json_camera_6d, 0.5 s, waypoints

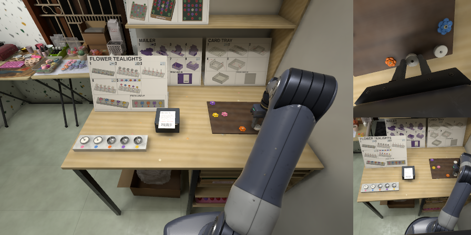R 402 38 793, 1 71 71, 100 -1 0, 34. Base. Head -6 45. Camera 632, 0 -71 -71
{"arm": {"position": [0.402, 0.038, 0.793], "rotation": [-0.010, -0.706, 0.708, 1.000, -0.010, 0.003], "gripper": 0.034}, "base": [0.000, 0.000, 0.000], "head": [-0.105, 0.787]}

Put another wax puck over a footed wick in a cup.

{"arm": {"position": [0.233, 0.074, 0.730], "rotation": [-0.010, -0.706, 0.708, 1.000, -0.011, 0.003], "gripper": 0.032}, "base": [0.000, 0.000, 0.000], "head": [-0.104, 0.787]}
